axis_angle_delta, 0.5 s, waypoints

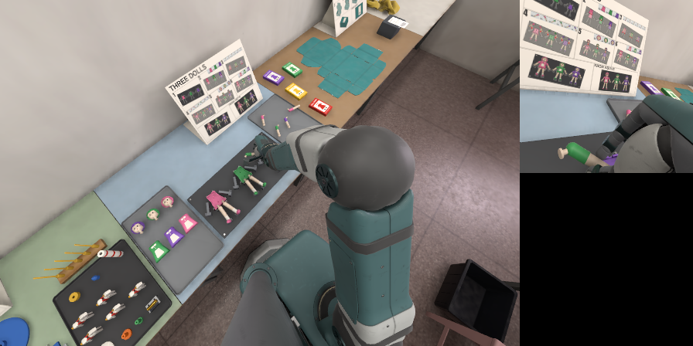R 197 553 915, -18 22 -96, 57 82 8, 3, tips 15 33 124, 16 59 126, 7 44 67. Base. Head 53 66. Camera -26 221 1601, 24 33 -91, 80 -60 0

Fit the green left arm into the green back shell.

position: 0.1 0.0 0.0; rotation: -0.19 0.78 -0.60 0.1; gripper: 0.0; thumb: 0.1 0.5 -0.1; index: 0.1 -0.4 -0.1; middle: 0.0 0.0 0.0
base: -6.3 0.0 -0.1
head: -0.1 0.0
